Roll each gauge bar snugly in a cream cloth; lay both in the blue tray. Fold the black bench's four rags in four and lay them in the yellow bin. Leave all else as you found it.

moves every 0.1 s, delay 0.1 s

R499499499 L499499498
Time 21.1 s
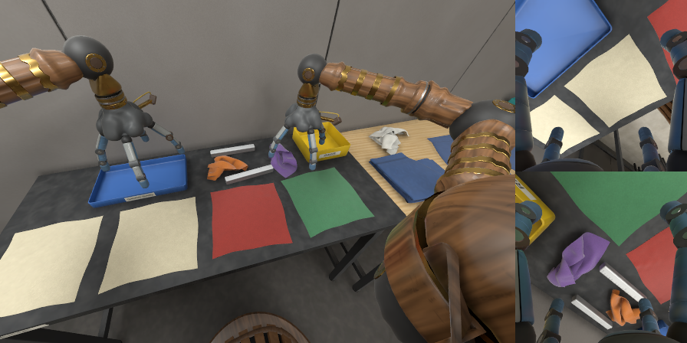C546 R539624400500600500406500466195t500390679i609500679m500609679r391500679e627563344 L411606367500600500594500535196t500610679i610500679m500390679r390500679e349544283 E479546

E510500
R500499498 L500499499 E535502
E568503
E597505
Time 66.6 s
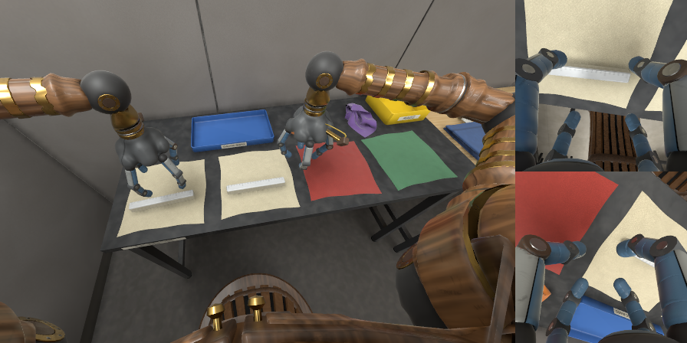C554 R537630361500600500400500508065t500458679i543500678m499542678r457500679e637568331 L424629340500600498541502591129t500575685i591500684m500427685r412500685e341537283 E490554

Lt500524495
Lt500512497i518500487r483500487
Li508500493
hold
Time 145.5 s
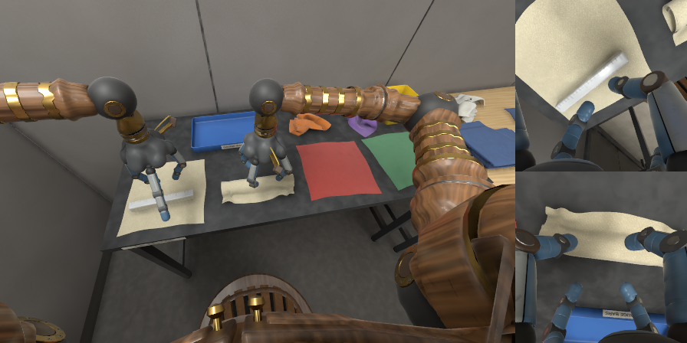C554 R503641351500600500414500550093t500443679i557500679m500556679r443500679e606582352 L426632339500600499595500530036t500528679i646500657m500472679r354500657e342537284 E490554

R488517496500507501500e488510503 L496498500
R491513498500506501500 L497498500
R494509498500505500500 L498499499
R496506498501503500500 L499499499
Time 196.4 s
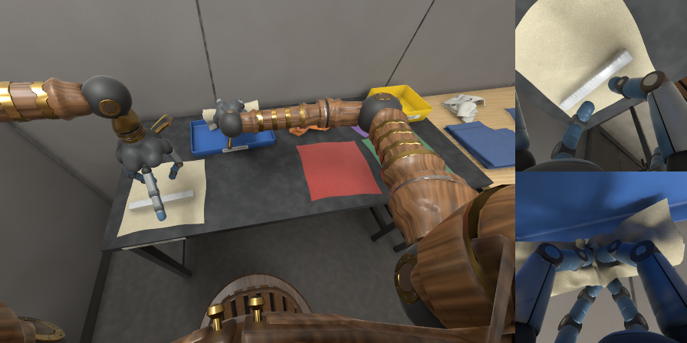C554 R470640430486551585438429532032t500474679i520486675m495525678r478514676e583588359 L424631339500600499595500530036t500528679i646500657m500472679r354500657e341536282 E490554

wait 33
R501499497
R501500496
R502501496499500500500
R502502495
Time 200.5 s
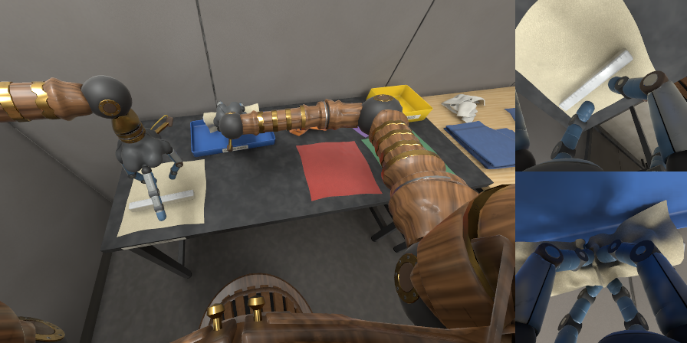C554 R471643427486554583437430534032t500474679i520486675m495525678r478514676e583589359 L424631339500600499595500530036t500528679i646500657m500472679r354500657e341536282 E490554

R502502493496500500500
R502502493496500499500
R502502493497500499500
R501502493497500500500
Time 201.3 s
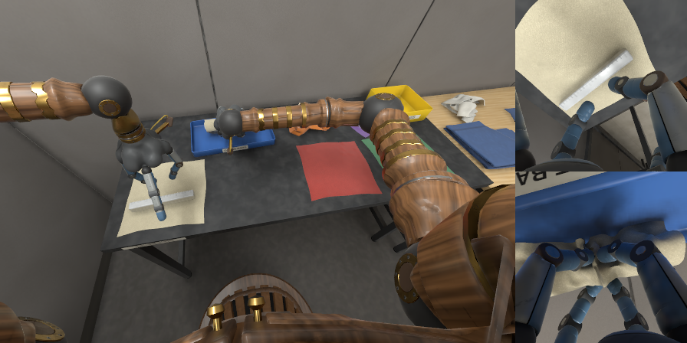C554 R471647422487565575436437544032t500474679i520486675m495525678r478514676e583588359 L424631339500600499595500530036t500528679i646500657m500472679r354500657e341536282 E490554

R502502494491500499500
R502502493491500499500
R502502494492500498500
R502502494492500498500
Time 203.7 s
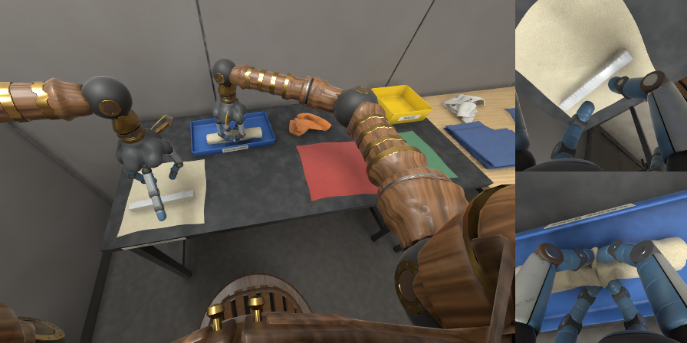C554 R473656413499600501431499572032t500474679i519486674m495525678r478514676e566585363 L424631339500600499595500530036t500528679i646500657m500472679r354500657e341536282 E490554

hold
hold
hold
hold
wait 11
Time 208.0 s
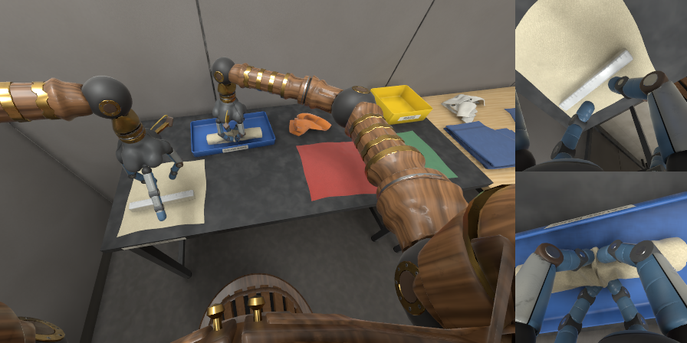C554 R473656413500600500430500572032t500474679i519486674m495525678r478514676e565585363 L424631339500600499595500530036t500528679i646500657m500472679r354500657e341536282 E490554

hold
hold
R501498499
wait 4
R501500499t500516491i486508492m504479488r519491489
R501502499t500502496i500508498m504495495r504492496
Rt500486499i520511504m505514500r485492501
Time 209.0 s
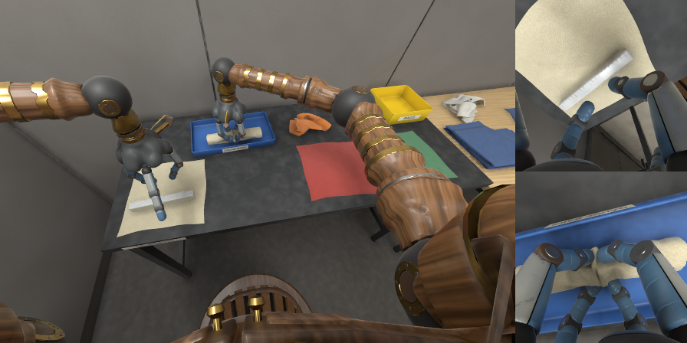C554 R473656413500600500431500572032t500474679i519485674m495525678r478515676e565585363 L424631339500600499595500530036t500528679i646500657m500472679r354500657e341536282 E490554

R502500499t500481501i526511506m505520502r477492503
Rt500481502i525513505m505522503r475487504
Rt500491501i514507502m501512501r485491502
Rt500498500i504503500m500504500r495495500
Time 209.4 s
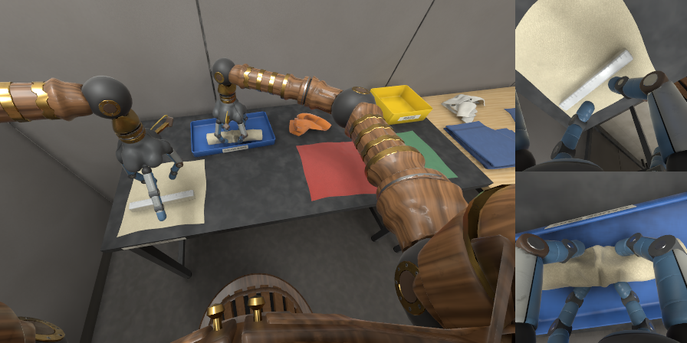C554 R473656413500600500430500572074t500453679i547500679m500547679r453501679e565585363 L424631339500600499595500530036t500528679i646500657m500472679r354500657e341536282 E490554

Rt500501500m500499500r501499500
Rm500499500
Rt500501500
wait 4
R501500499
hold
hold
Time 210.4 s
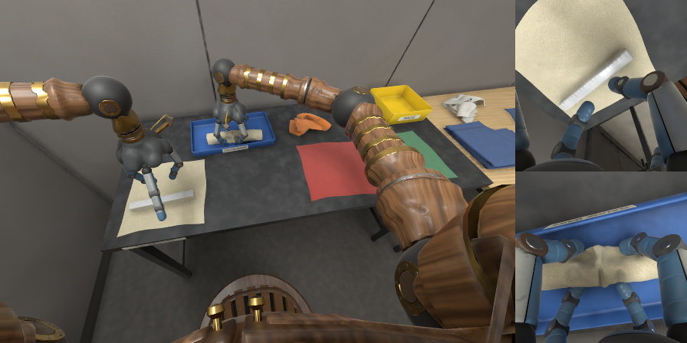C554 R473657413500600500430500572072t500454679i547500679m500546679r454500679e565585363 L424631339500600499595500530036t500528679i646500657m500472679r354500657e341536282 E490554

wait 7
R501497499
R501494499
R501490499
R501488499
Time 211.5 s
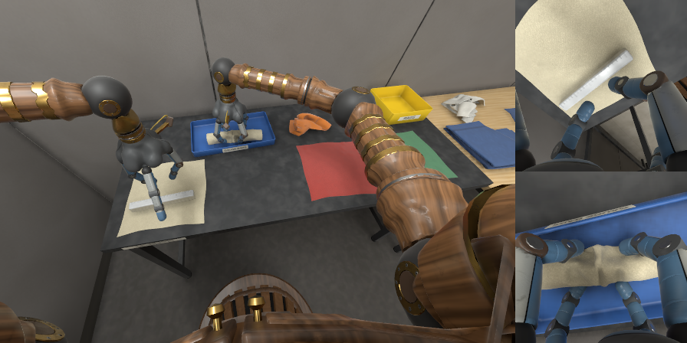C554 R473656413500600500430500572072t500454679i547500679m500546679r454500679e565585363 L424631339500600499595500530036t500528679i646500657m500472679r354500657e341536282 E490554

R501487499
R501487499500498500500
R501488499500493500500
R501490499500488500500
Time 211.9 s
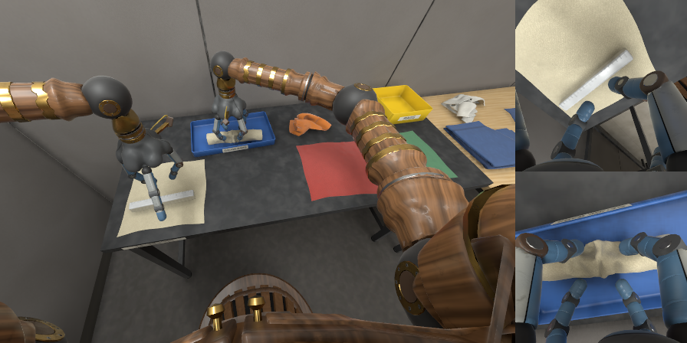C554 R473650413500600500428500570072t500454679i547500679m500546679r454500679e566582363 L424631339500600499595500530036t500528679i646500657m500472679r354500657e341536282 E490554

R501491499500486500500e498492501
R501491499500485500500i499500500
R502491500500485500500
R501491499500486500500
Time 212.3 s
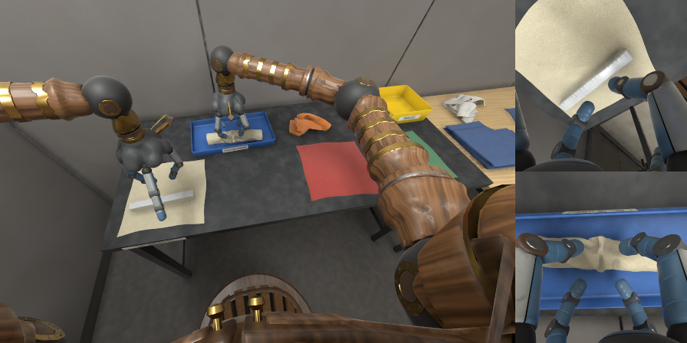C554 R473647413500600500416500555072t500454679i547500679m500546679r454500679e566579364 L424631339500600499595500530036t500528679i646500657m500472679r354500657e341536282 E490554

R501492499500488500500
R501494499500491500500
R501495499500493500500
R501496499500495500500
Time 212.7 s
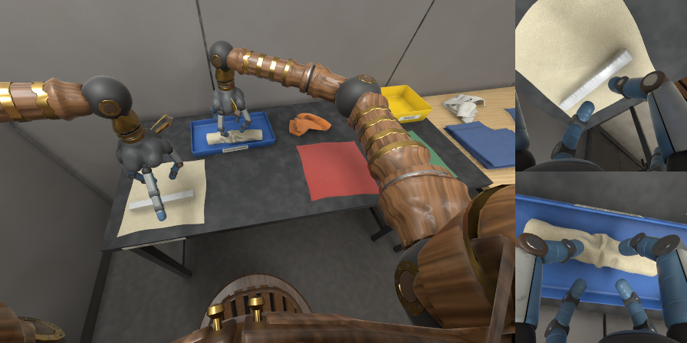C554 R473643413500600500408500538072t500454679i546500679m500546679r454500679e566578364 L424631339500600499595500530036t500528679i646500657m500472679r354500657e341536282 E490554

hold
hold
hold
R501499500500498500500t500505500i495500500m500494500r505500500
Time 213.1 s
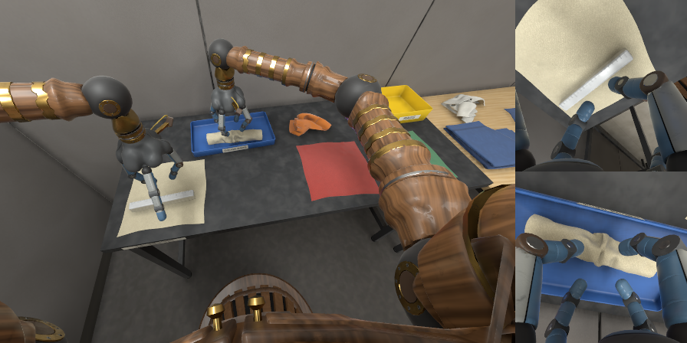C554 R473643413500600500406500534072t500454679i546500679m500546679r454500679e566577364 L424631339500600499595500530036t500528679i646500657m500472679r354500657e341536282 E490554

R501500499500495500500m500490500
R501501499500493501500t500505500i495500500m500495500r506500500
R502501499500491501500t500505500i495500500m500495500r506500500
R502501499500490500500t500505500i495500500m500497500r505500500e496498501
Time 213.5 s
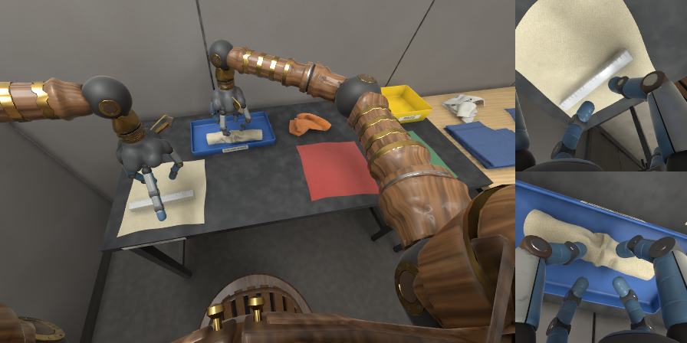C554 R473643413500600500403500526060t500460679i541500679m500539679r460500679e566578364 L424631339500600499595500530036t500528679i646500657m500472679r354500657e341536282 E490554

R501501499500489500500t500503499i496500499m500495499r504500499
R501501499500489500500t500508497i488500496m500487496r512500496
R501501499500489500500t500501500i499500500m500499500r501500500
R501502499500489500500t500499501m500503501
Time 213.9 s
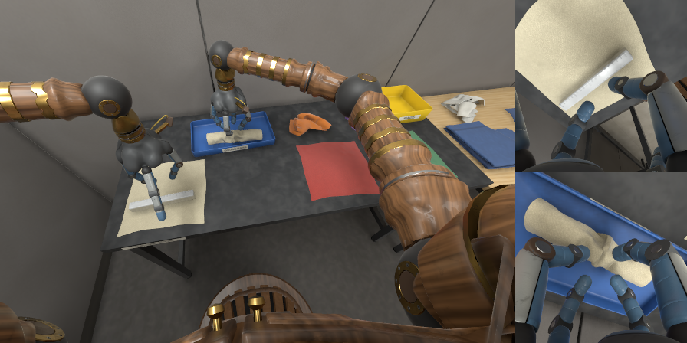C554 R473644413500600499400500507043t500467677i532500677m500530677r469500677e566577364 L424631339500600499595500530036t500528679i646500657m500472679r354500657e341536282 E490554

R501502499500489500500
R501502499500490500500
R501503499500492500500
R502504499500495500500
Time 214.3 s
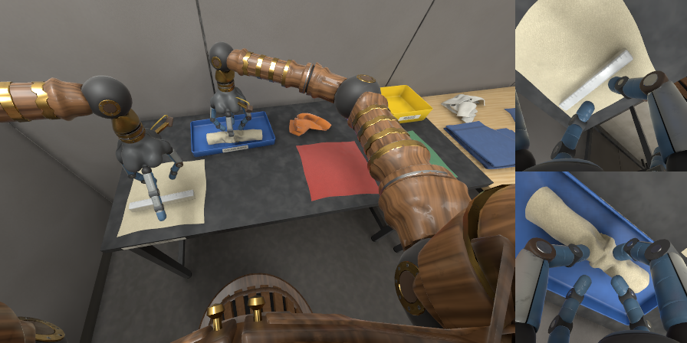C554 R473645413500600499400500493051t500465679i536500679m500535679r465500679e565578364 L424631339500600499595500530036t500528679i646500657m500472679r354500657e341536282 E490554

R502505498501497501500
R501505498501498501500
R501505499500499500500e497500500
R501503499
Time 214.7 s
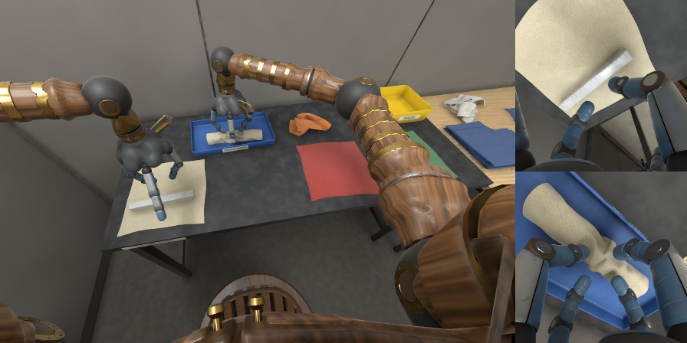C554 R473648413500600500401500488051t500465679i536500679m500536679r465500679e566579364 L424631339500600499595500530036t500528679i646500657m500472679r354500657e341536282 E490554

R501501499500499500500
hold
hold
hold
R501500499
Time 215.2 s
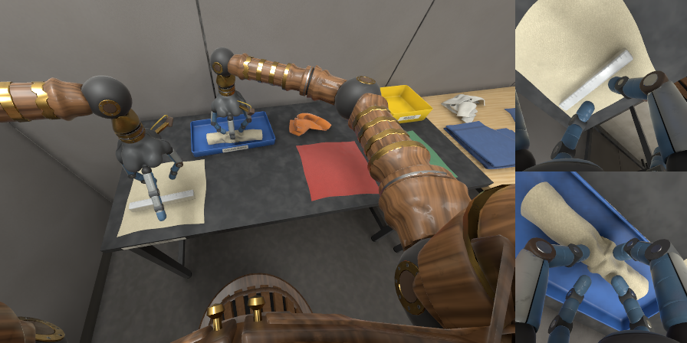C554 R473649413500600500401500488051t500465679i536500679m500536679r465500679e566579364 L424631339500600499595500530036t500528679i646500657m500472679r354500657e341536282 E490554

hold
R501500499
R501500499
hold
R501500499
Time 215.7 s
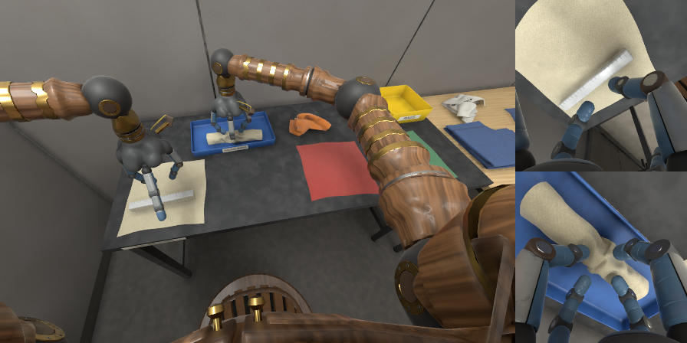C554 R473649413500600500401500488051t500465679i536500679m500536679r465500679e566579364 L424631339500600499595500530036t500528679i646500657m500472679r354500657e341536282 E490554

hold
R502500499
R502500499
R501500499
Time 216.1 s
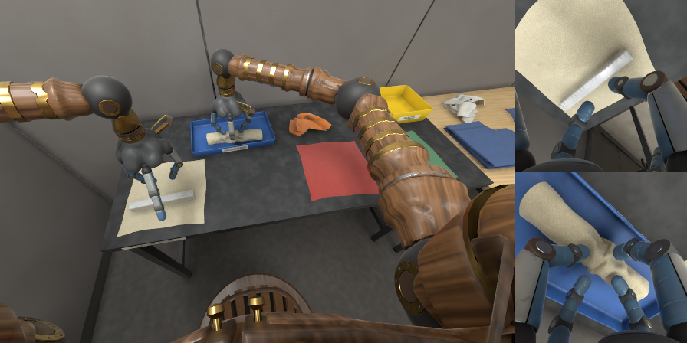C554 R473650412500600500401500488051t500465679i536500679m500536679r465500679e566579364 L424631339500600499595500530036t500528679i646500657m500472679r354500657e341536282 E490554

hold
R501500499
hold
hold
hold
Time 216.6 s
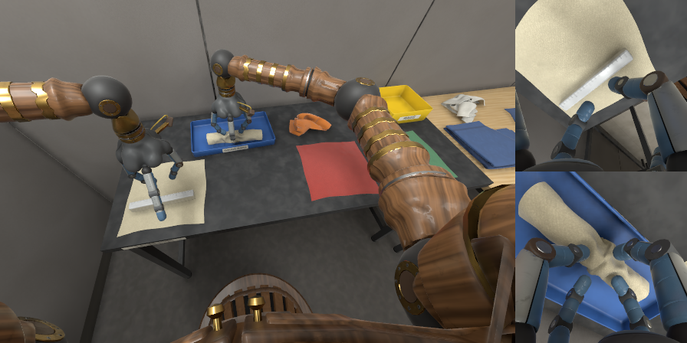C554 R473650412500600500401500488051t500465679i536500679m500536679r465500679e566579364 L424631339500600499595500530036t500528679i646500657m500472679r354500657e341536282 E490554

R501500499
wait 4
R501500500
hold
R501500499
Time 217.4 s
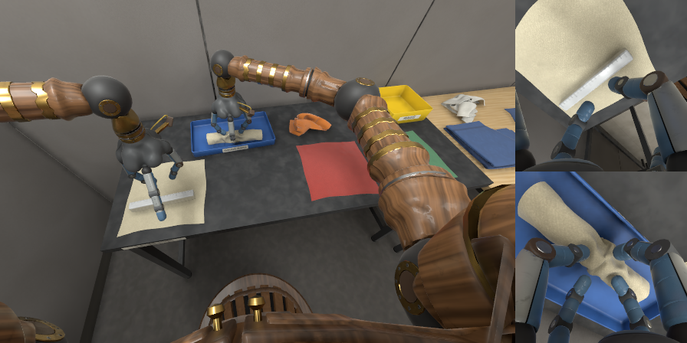C554 R473650413500600499401500488051t500465679i536500679m500536679r465500679e566580364 L424631339500600499595500530036t500528679i646500657m500472679r354500657e341536282 E490554

hold
R502500499
R502501499
hold
hold
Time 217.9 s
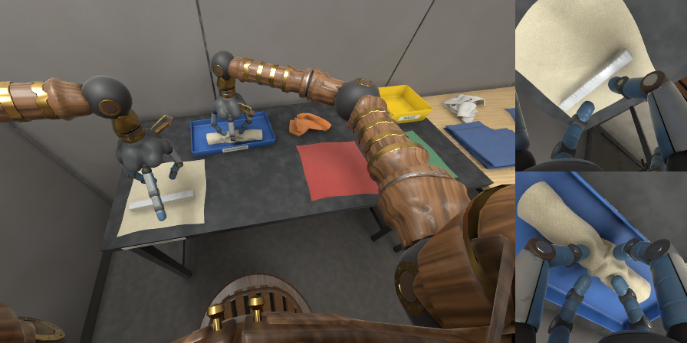C554 R473651413500600500401500488051t500465679i536500679m500536679r465500679e566580364 L424631339500600499595500530036t500528679i646500657m500472679r354500657e341536282 E490554

hold
R500500499t500493500i506500500m500507500r494500500
Rt500485500i511500500m500514500r488500500
R500500499t500478500i516500500m500522500r484500500
R500501499t500478500i514500500m500523500r485500500
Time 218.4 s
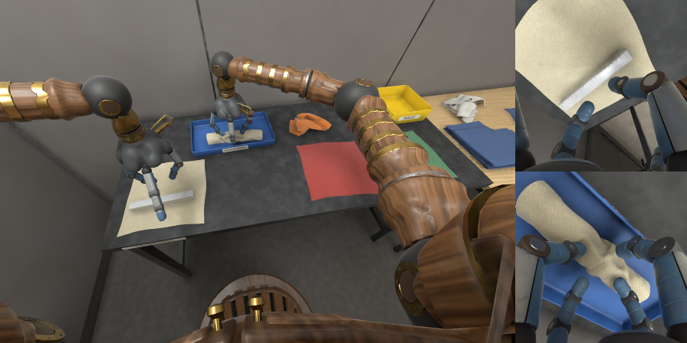C554 R473651413500600500401500488069t500455678i543500679m500544678r457500679e566580364 L424631339500600499595500530036t500528679i646500657m500472679r354500657e341536282 E490554

R500500499t500484499m500519499r491500500
R499500498t500490500m500514500
Ri497500499m500504500r503500499
Rt500510500i486500497m500485499r514500497
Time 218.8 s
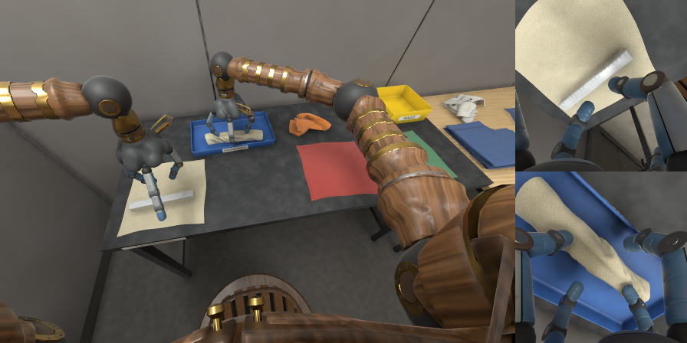C554 R472651412500600500401500488107t500436678i554500679m500562677r446500679e565580364 L424631339500600499595500530036t500528679i646500657m500472679r354500657e341536282 E490554

R499500499t500519497i476500493m500474495r524500493
Rt500522496i476500492m500471493r525500492
R499500499t500516497i483500495m500480495
Rt500492503i522500506m500516505r478500506
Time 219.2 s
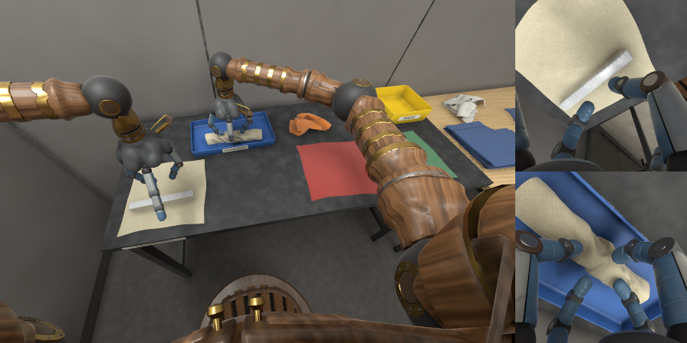C554 R472651412500600499401500488060t500456675i530500672m500536672r470500672e564580364 L424631339500600499595500530036t500528679i646500657m500472679r354500657e341536282 E490554

R500500498
R500500498
R500501498t500493502m500509502
Rm500507502
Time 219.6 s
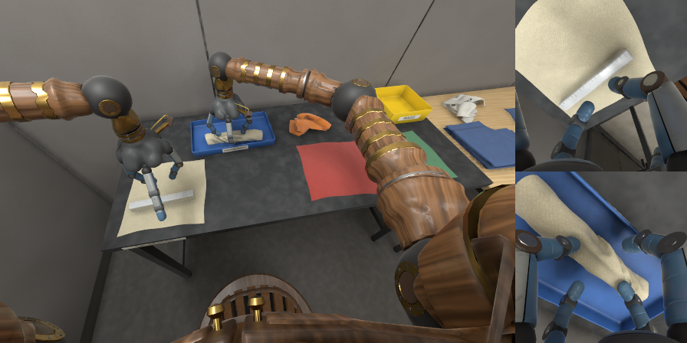C554 R471651412500600500401500488083t500448678i554500679m500550677r446500679e564580364 L424631339500600499595500530036t500528679i646500657m500472679r354500657e341536282 E490554

Rt500495502m500507502
Rt500494502m500508502
R501502499m500509502
Rm500508502
Rt500494501m500508502
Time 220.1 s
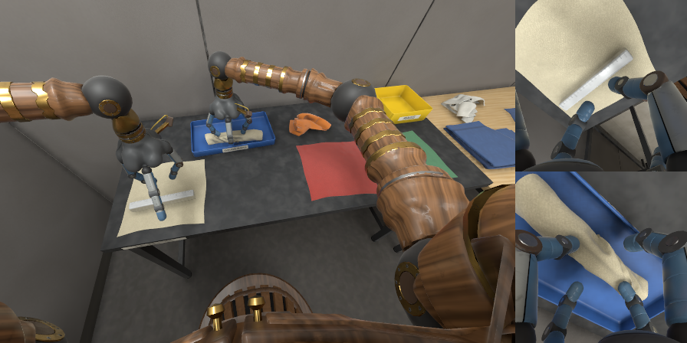C554 R471651412500600500401500488086t500447679i555500679m500552678r446500679e564580364 L424631339500600499595500530036t500528679i646500657m500472679r354500657e341536282 E490554

Rm500509502
R501498499
R501495499t500494501
R501490499m500507502
R501483499t500503499m500503501
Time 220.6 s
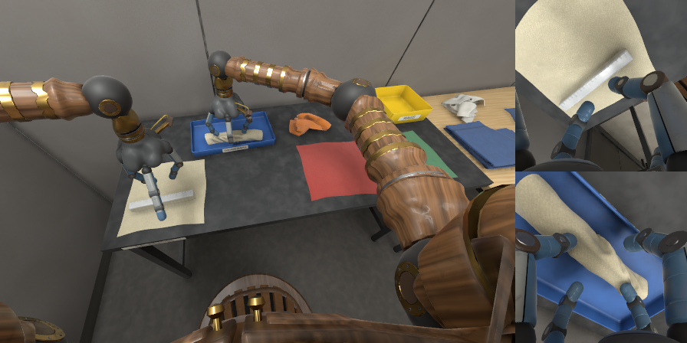C554 R471650412500600500401500488098t500441680i555500679m500559680r446500679e564580364 L424631339500600499595500530036t500528679i646500657m500472679r354500657e341536282 E490554

R502479497t500504499
R504479493m500499500
R507482488500501500500t500502500m500495499
R509486484500502500500m500494498e510494500
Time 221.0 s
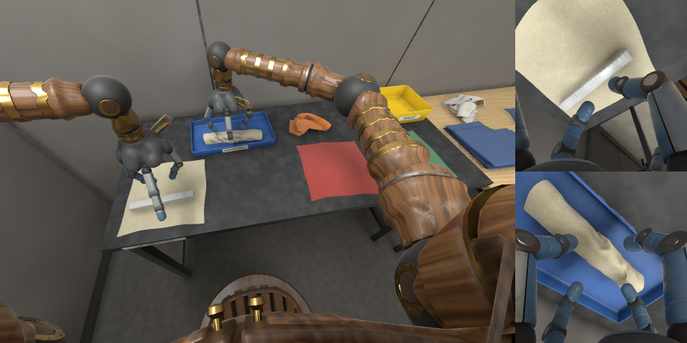C554 R471642411500600500401500487097t500444679i555500679m500561681r446500679e565577364 L424631339500600499595500530036t500528679i646500657m500472679r354500657e341536282 E490554

R510488482500502500500e513495499
R510489481e512497499
R510490481499502500500e513499498
R510491480e512500498
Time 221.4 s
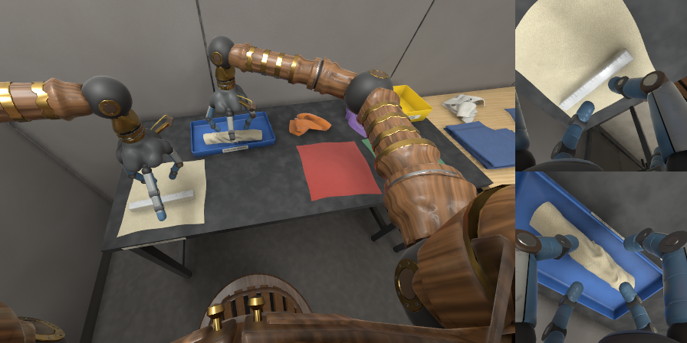C554 R475637404500600501401500490090t500445679i555500679m500555679r446500679e572574364 L424631339500600499595500530036t500528679i646500657m500472679r354500657e341536282 E490554

R510490480499502500500e512500498
R510490480e512499498
R510491483500501500500e511499498
R508492485500501500500e506499499
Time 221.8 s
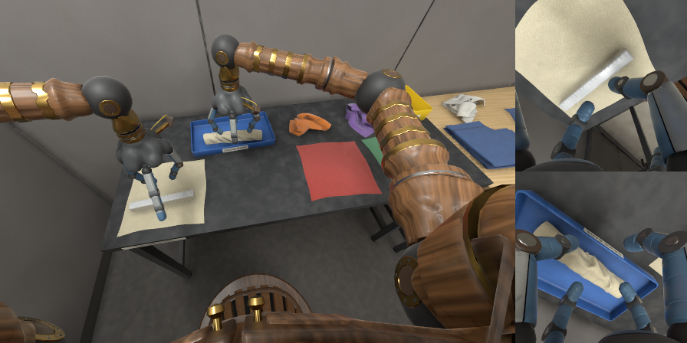C554 R479633395499600500400499493090t500445679i555500679m500555679r446500679e578573363 L424631339500600499595500530036t500528679i646500657m500472679r354500657e341536282 E490554

R507494488e505500499
R505496492499501500500e501498500
R503497495e500500500
Re499502500
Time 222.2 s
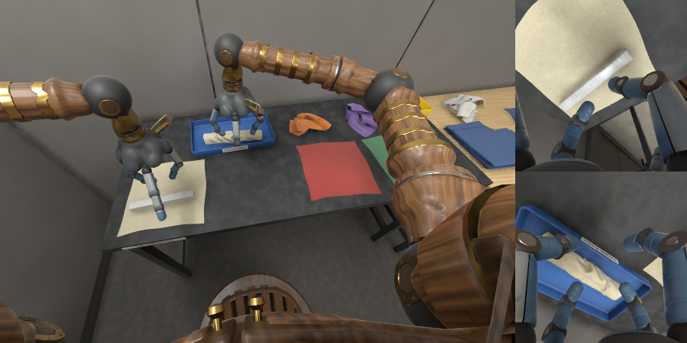C554 R482630390499600501400499495090t500445679i555500679m500555679r446500679e582572362 L424631339500600499595500530036t500528679i646500657m500472679r354500657e341536282 E490554

hold
hold
hold
Rt500497501i505500502m500502501r495500501
Rt500485504i523500504m500515504r479500503
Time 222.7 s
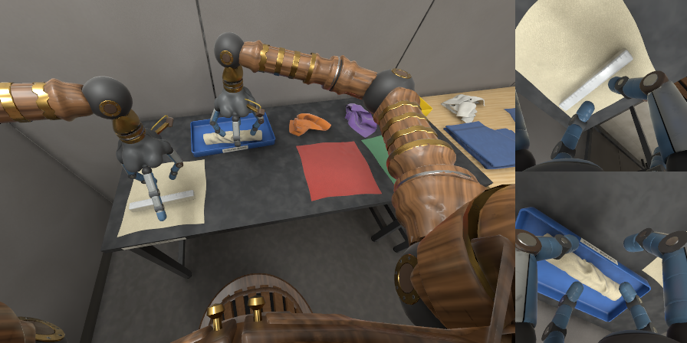C554 R482630390499600500400499495090t500445679i555500679m500555679r446500679e582573362 L424632339500600499595500530036t500528679i646500657m500472679r354500657e341537282 E490554

Rt500466504i556500499m500529503r448500501
Rt500456500i569500488m500545500r421500482
Rt500462496i557500481r434500477
Rt500480496m500526496
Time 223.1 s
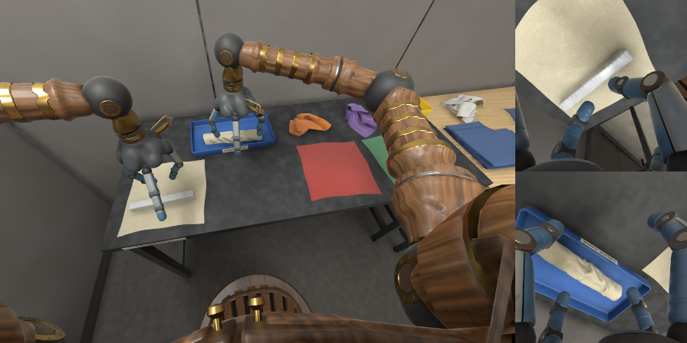C554 R482630390499600500400499495153t500412683i606500680m500584683r394500680e582573362 L424631339500600499595500530036t500528679i646500657m500472679r354500657e341537282 E490554

Rt500491498i516500489r485500489
Rt500496499i511500491r494500495
Ri509500493
Rt500501500
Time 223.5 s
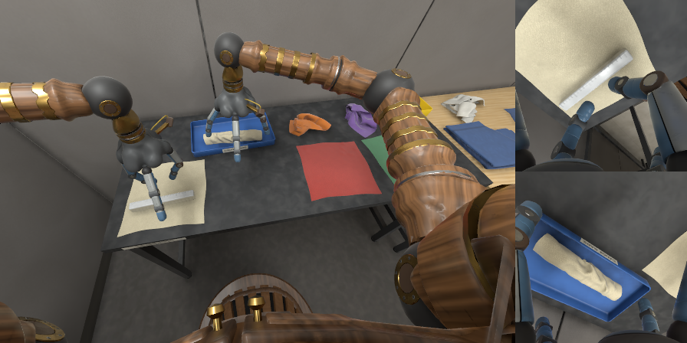C554 R482630390499600500400499495195t500389679i641500661m500609679r355500659e582573362 L424631339500600499595500530036t500528679i646500657m500472679r354500657e341537282 E490554

R501499497t500508500m500495500 L500500498t500502500m500498500
R501499493t500513500m500489500 L498501497501501500500
R501500489t500511500m500489500 L495503495
R500500486t500508500m500489500 L492505492500501500500
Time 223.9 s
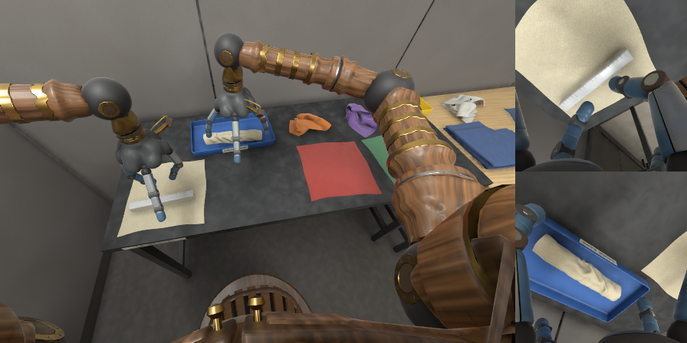C554 R482630388499600500400499495187t500397679i646500658m500604679r354500658e582573362 L424632339500600500596500530039t500529679i646500657m500471679r354500657e340537281 E490554

R500500484t500506500m500489500 L491506491500502500500
R500500482t500505500m500489500 L490507490500502500500
R500500481t500505500m500489500e500500500 L490507490500502500500
R500499481t500507500m500489500 L489507490
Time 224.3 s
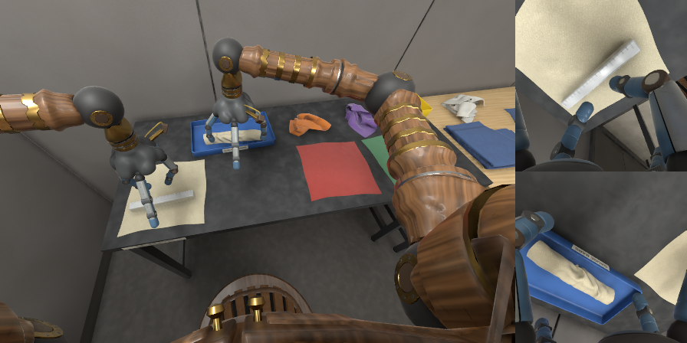C554 R481631382499600500400499495162t500407679i646500658m500589679r354500658e583574362 L419635335500600500596500527040t500530679i646500657m500470679r354500657e338538276 E490554

R501499482t500507500m500489500 L489507490500501501500
R501500482t500508500m500489500 L490507491500502501500
R500500481t500508500m500489500 L490507491500502500500
R500500481t500508500m500489500 L490507490500502500500
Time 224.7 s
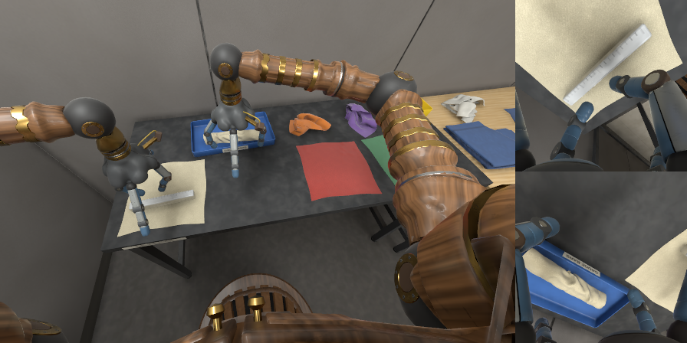C554 R481631374499600500400499495140t500416679i646500658m500576679r354500658e584574361 L414638332500600500597500525040t500530679i646500657m500470679r354500657e335540270 E490554

R500500481t500508500m500488500 L489507490500502500500
R500500481500501500500t500508500m500488500 L489506490500502500500
R500500481t500508500m500488500e497498501 L490507490
R500500481t500511500m500487500 L491508491500502501500
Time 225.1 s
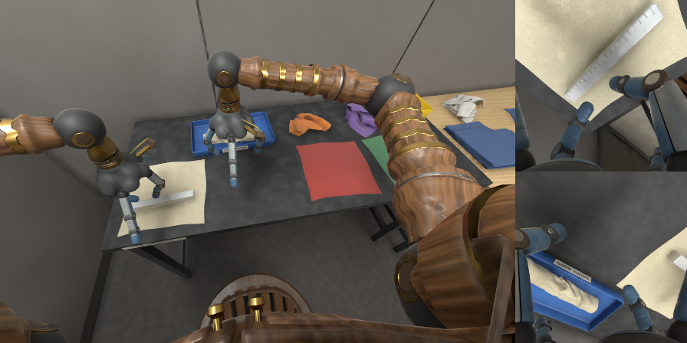C554 R480631366499600501400499496116t500426679i646500658m500562679r354500658e584576361 L409642328500600500598500522040t500530679i646500657m500470679r354500657e332542263 E490554

R501499482499500500500t500512500m500487500 L492510492
R501499482t500512500m500487500 L492511493500502500500
R500500481t500513500m500487500 L494513493
R500500481t500513499m500487499 L496514494500501500500
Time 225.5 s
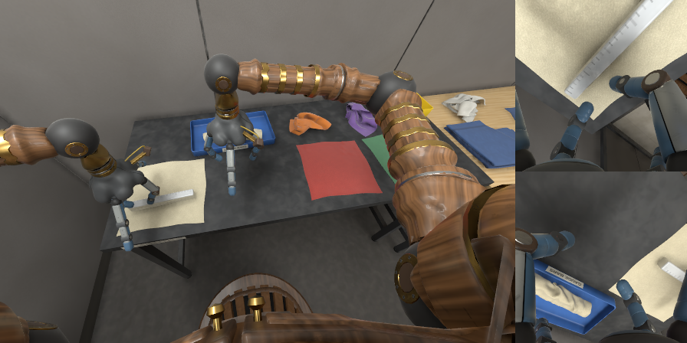C554 R480630357499600500400499496083t500442679i646500658m500545679r354500658e583574362 L404646324500600500598500518040t500530679i646500657m500470679r354500657e330544257 E490554

R500500481t500513499m500487499 L497515495500501501500
R500500482t500513500m500494500 L498515497500502501500
R501500483t500512500m500495500 L499513497
R501500485t500512500 L499511497
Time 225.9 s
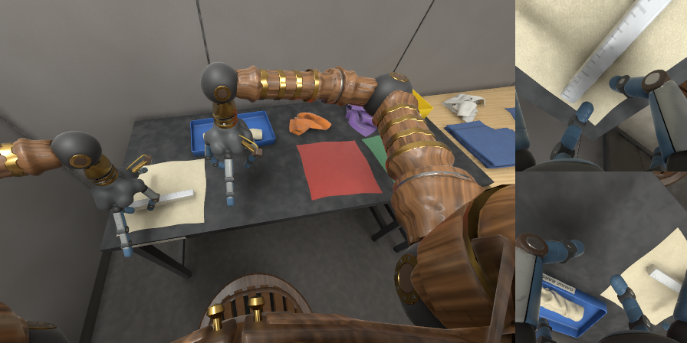C554 R479630350499600500400499496056t500457679i646500658m500533679r354500658e582575362 L403652323500600499599500516040t500530679i646500657m500470679r354500657e330547257 E490554

R500500488t500502499m500495498 L499508497501501500500
R500499492t500506497i496500504m500487495r503500502 L500506498
R501499495t500504500i501500500m500500501r500501500
Rt500505499i499500501m500496498r501500500 L501501500
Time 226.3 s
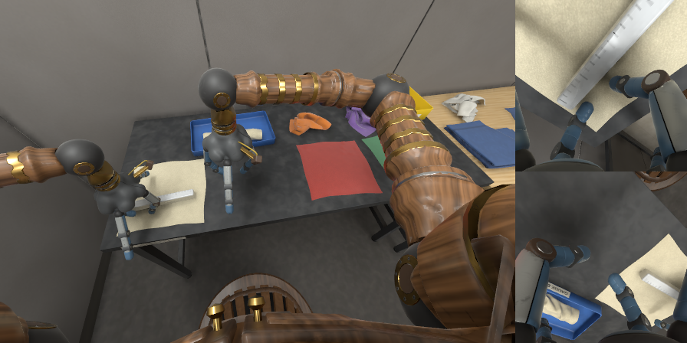C554 R479630345500600500400500496041t500466678i645500658m500526677r355500659e581576362 L402657322500600500599500515040t500530679i646500657m500470679r354500657e329550257 E490554

Rt500510496i497500503m500489494r506500505
R501500499t500498501i501500499m500503501r499500499 L501499499
Rt500497503m500508504
hold
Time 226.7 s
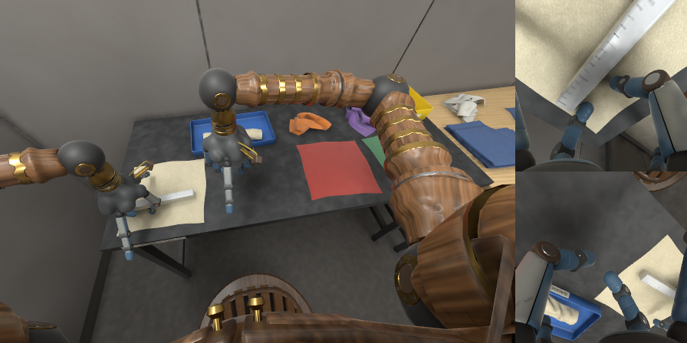C554 R479630345500600500400500496025t500475675i643500661m500519674r358500661e581576362 L402657322500600500599500515040t500530679i646500657m500470679r354500657e329551257 E490554

R501499499
hold
R500500498 L501499500
R499501497e496498500
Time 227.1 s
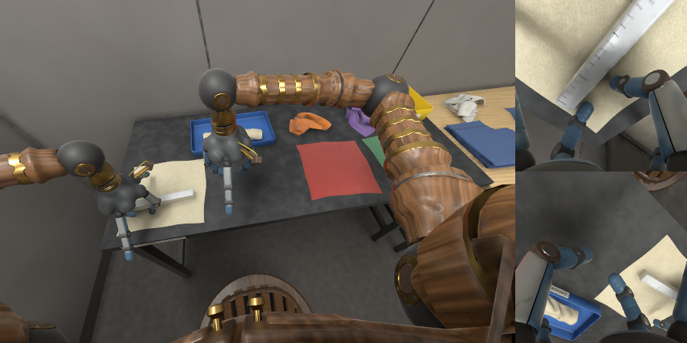C554 R479630345500600500400500496040t500470679i645500658m500529679r355500658e581576362 L402657322500600500599500515040t500530679i646500657m500470679r354500657e329550257 E490554

R499501496e496498500 L501499501
R500501496e496499500
R500501496 L501500500
R499500496 L500499501
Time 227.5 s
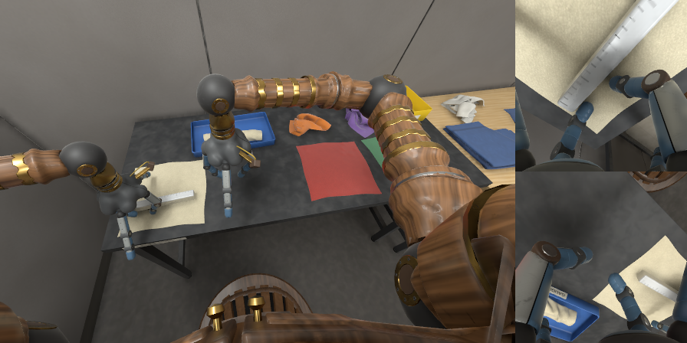C554 R478632343500600500400500496040t500470679i646500658m500529679r354500658e580576362 L402658323500600500599500515040t500530679i646500657m500470679r354500657e329551257 E490554

R499501496
R499501496 L501499501
R499501496
R499501496 L501499501
